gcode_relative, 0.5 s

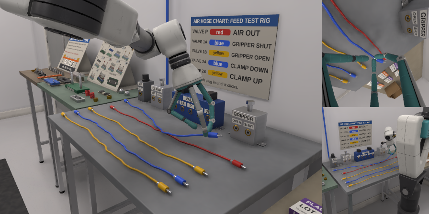R 512 -617 925, 5 -41 -91, 15 -90 41, 15, tips 0 -27 168, 7 -1 195, -7 -1 195. Base. Camera -113 -937 1227, 75 58 -31, 61 -79 -1

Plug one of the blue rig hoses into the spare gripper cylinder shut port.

G91 G1 X20.9 Y-13.5 Z2.5 A1.0 B0.2 C20.7 S21.4
